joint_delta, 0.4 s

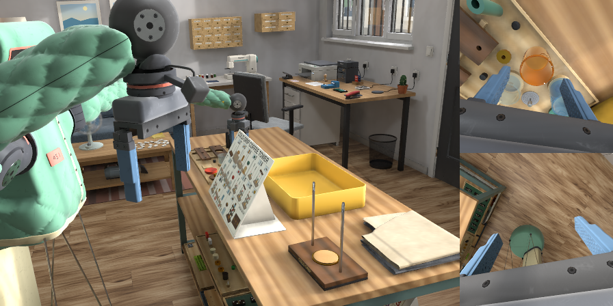R joints 148 81 -120 100 -76 116 -134, 587 -652 521, 0 0 -100, -43 -90 0, 110. L joints 96 81 -107 82 -88 78 -128, 690 804 109, 0 0 -100, 78 -62 0, 76. Torso joints 648. Base. Camera 707 -1216 742, -3 95 -32, 100 2 -5

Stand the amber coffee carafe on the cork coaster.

L492497499498501491501500 B500500500
